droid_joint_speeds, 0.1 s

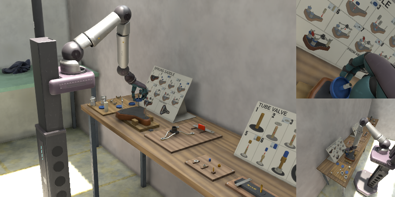R joints 4 58 15 115 28 -35 -23, 515 61 113, 2 2 -100, 99 -13 1, 42, tips 15 11 124, 24 67 125, 7 68 125, -10 42 58, -22 41 53. Torso joints 891. Base. Camera -670 -1841 867, 52 79 -32, 83 -55 -1

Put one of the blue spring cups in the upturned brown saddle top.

[0.00, 0.29, -0.02, -0.16, -0.13, -0.12, 0.07, 0.72, 0.000, 0.000, 0.000, 0.000, 0.000, 0.000, 0.000, 0.000, 0.000, 0.000, 0.000, 0.000, 0.000, 0.000, 0.000, 0.000, 0.000, 0.000, 0.00]
